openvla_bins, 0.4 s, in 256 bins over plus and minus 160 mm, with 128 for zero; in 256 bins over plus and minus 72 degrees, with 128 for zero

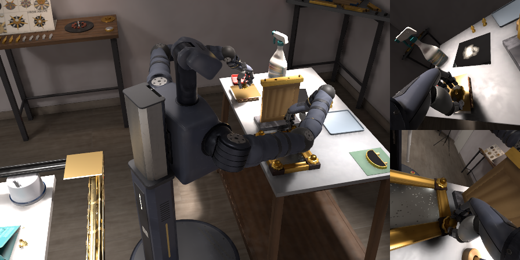R 448 -15 1800, 2 80 60, -90 -25 36, 20, tips 15 28 124, 21 63 126, 4 63 125, -12 60 121, -27 62 109. L 251 -229 2012, 2 80 60, -83 35 -43, 40, tips 15 -20 124, 21 -74 125, 4 -75 125, -12 -69 122, -28 -71 109. Base. Camera 1887, -2 -80 -60

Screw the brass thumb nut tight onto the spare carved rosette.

128 128 128 129 188 172 4 129 136 125 128 123 126 128 126 128 128 128 128 128 128 128 128 128 128 128 128 128 65 128 128 128 128 128 128 128 128 128 128 128 128 128 128 128 128 128 128
